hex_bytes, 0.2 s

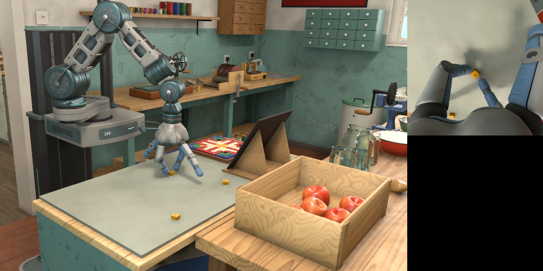R -93 471 1219, -1 100 0, 64 1 77, 28, tips 0 -24 157, 124 0 138, 0 23 158, -124 0 138. Base. Camera 507, 1 28 96, 100 -3 0

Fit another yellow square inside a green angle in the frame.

8057F9828800800800D2A800800800800800800800800800800800800800800800
